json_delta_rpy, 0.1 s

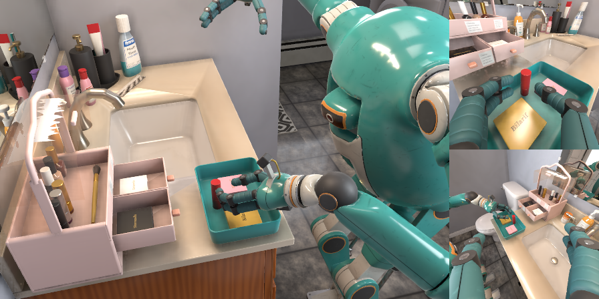R 371 -160 313, 49 73 -49, 85 -51 9, 126, tips 0 -75 146, 12 74 147, -12 74 147. L 457 158 76, 66 -65 -38, -70 -71 -1, 34, tips 0 26 145, 12 -25 147, -12 -25 147. Camera 573 783 642, -14 -80 -59, -98 20 -5

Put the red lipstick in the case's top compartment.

{"left": {"position": {"x": 3.3, "y": -5.5, "z": -2.4}, "rotation": {"roll": -0.1, "pitch": 0.3, "yaw": 0.2}}}
